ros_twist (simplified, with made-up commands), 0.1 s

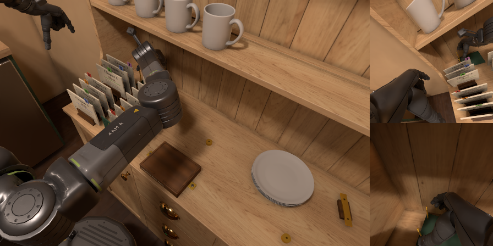R 719 -45 120, 20 56 -80, 92 -39 -4, 85, tips 15 -3 124, 21 97 125, 4 96 125, -12 97 122, -28 97 106. L 502 152 307, 0 0 -100, -100 0 0, 72, tips 15 12 123, 15 -105 124, 6 -44 75, -10 -40 67, -21 -39 60. Base. Camera -22 -499 726, 61 22 -76, 38 -93 3

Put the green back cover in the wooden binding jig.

right_twist: {linear: {x: 0.000, y: 0.009, z: 0.002}, angular: {x: 0.00, y: 0.00, z: 0.00}}
right_gripper: {position: 0.084}
right_thumb: {thumb_x: 0.000, thumb_y: 0.000, thumb_z: 0.000}
right_index: {index_x: 0.000, index_y: 0.000, index_z: 0.000}
right_middle: {middle_x: 0.000, middle_y: 0.000, middle_z: 0.000}
right_ring: {ring_x: 0.000, ring_y: 0.000, ring_z: 0.000}
right_little: {little_x: 0.000, little_y: 0.000, little_z: 0.000}
left_twist: {linear: {x: 0.000, y: 0.000, z: 0.000}, angular: {x: 0.00, y: 0.00, z: 0.00}}
left_gripper: {position: 0.072}
left_thumb: {thumb_x: 0.000, thumb_y: 0.000, thumb_z: 0.000}
left_index: {index_x: 0.000, index_y: 0.000, index_z: 0.000}
left_middle: {middle_x: 0.000, middle_y: 0.000, middle_z: 0.000}
left_ring: {ring_x: 0.000, ring_y: 0.000, ring_z: 0.000}
left_little: {little_x: 0.000, little_y: 0.000, little_z: 0.000}
cmd_vel: {linear: {x: 0.000, y: 0.000}, angular: {z: 0.00}}
